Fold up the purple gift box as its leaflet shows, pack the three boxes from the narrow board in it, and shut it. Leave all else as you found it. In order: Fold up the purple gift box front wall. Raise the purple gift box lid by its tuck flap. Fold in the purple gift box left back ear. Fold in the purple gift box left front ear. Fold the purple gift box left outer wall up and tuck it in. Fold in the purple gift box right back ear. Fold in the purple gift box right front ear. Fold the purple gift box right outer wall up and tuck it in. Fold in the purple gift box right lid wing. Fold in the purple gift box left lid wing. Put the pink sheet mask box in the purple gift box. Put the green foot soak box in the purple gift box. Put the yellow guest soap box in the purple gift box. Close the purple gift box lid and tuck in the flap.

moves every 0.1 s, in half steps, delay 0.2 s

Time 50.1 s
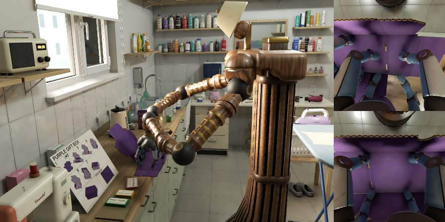C514 R474687712500600500419500441145t500418679i583500679m500582679r418500679e527602800 L466683667492598516559518421079t500549679i549500679m501450679r451500679e517632562

L502422466496500483500e471454487
L523420472498500486500e476452481
L551438474497500490500e488444462
L586464471499500492500e516464451
Ri500502502 L610484470e535472443
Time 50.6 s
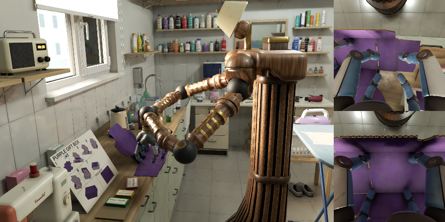C514 R474687712500600500419500441145t500418679i582500679m500582679r418500679e527602800 L470669656500599515560512421079t500549679i549500679m500450679r451500679e515622554

L620500473e543478440
Rr499503500 L614512474e550494451
L593536480e554518468
L568556487
L541572496
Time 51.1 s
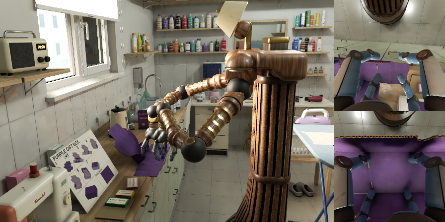C514 R474687712500600500419500441145t500418679i582500679m500582679r418500679e527602800 L498668648501599515560511421079t500549679i549500679m500450679r451500679e529620540

L518574502
L504546502
Ri501502501 L490514497
Rr499503501 L458500493
L428498494
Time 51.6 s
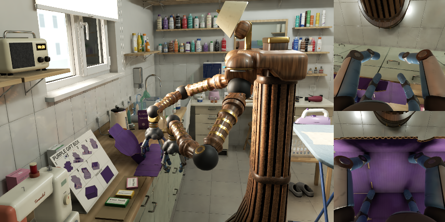C514 R474687712500600499419500441145t500418679i582500679m500582679r418500678e527602801 L505683646502599514560510421079t500549679i549500679m500450679r451500679e536625538

Ri501502500 L422500511m499500500
L434500529
L451500545
Ri501503501 L464498552500500502500m499499501
L479498558
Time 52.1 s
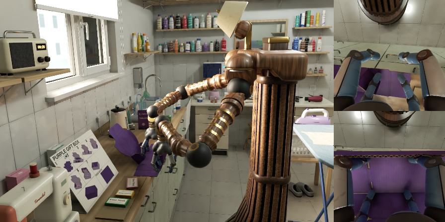C514 R474687712500600500419500441145t500418679i582500679m500582679r418500678e527602800 L488683649503599514560510420078t500549679i549500679m500451679r451500679e525624546

Rm501500500r499504502 L496500558e461502544
L512500552
L523500545m501499500
Ri500503501 L526500535
L523500525m502499500
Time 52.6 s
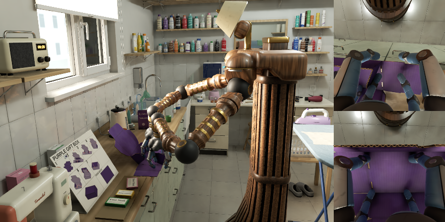C514 R474687712499600500419500441145t500418679i583500679m500582679r418500679e527602800 L486683664503599514560510420078t500549679i549500679m499451679r451500679e516626557

L515500512
L504500500
Rr499503500 L486498484
L471500471m502500499
L473500457
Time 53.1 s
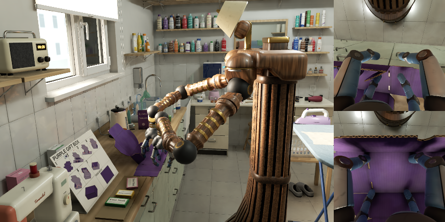C514 R474687712499600500419500441145t500418679i582500679m500582679r418500679e527602800 L489683668502599514560510420079t500549679i549500679m500450679r451500679e516626558

Rr498503501 L483500452
Ri500502502m499500500 L492500467m499500500
hold
hold
Rr499503501
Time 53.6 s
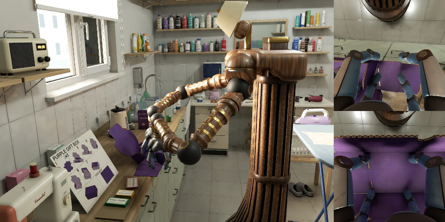C514 R474687712500600500419500441145t500418679i582500679m500582679r417500679e527602800 L484683658502599515560511420079t500549679i549500679m500451678r451500679e520625552

hold
hold
Ri501502501 L506456485508498499500e511486475
L510416467518494498500e534478447
L513426453528490499500e567472421
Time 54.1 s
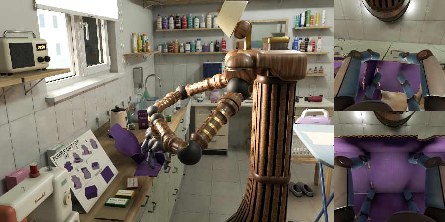C514 R474687712500600500419500441145t500418679i582500679m500582679r418500679e527602800 L484683658503599515560511421079t500549679i549500679m500451678r451500679e521624550

L516456447536488498500e597468404
L516476443542486499500e619468405
L516490445542486499500e630476416
Ri501502500 L518500446542488499500e632484434
L518506446542486499500e633486446
